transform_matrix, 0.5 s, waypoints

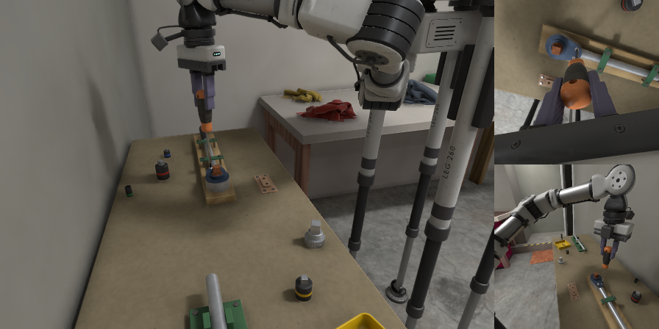R 699 -13 216, 2 1 -100, 45 -89 0, 29. Camera 799 677 392, -24 -87 -44, -96 29 -4
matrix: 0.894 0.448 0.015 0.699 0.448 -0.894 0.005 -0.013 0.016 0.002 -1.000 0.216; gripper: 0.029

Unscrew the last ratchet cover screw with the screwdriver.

matrix: 0.108 0.994 0.004 0.699 0.994 -0.108 0.017 -0.014 0.017 0.002 -1.000 0.213; gripper: 0.020
